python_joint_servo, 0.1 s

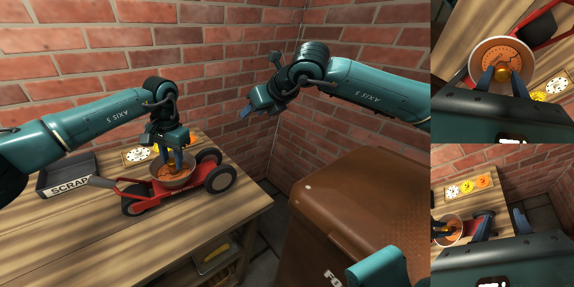R joints 102 71 -83 117 -107 72 43, 517 -298 262, 68 7 -73, 10 -99 0, 48. L joints 92 -1 -84 62 -92 97 -166, 519 -48 144, 2 1 -100, 75 66 2, 39. Torso joints 331. Base. Camera 112 -31 476, 77 -29 -57, -35 -94 0
right.servo_j([1.783, 1.231, -1.445, 2.041, -1.861, 1.265, 0.754])
right.gripper.move(0.048)
left.servo_j([1.606, -0.015, -1.463, 1.073, -1.612, 1.685, -2.904])
left.gripper.move(0.039)
torso.move(0.331)
base.move(0.000, 0.000, 0.000)

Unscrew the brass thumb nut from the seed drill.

left.servo_j([1.605, -0.013, -1.461, 1.075, -1.611, 1.683, -2.918])
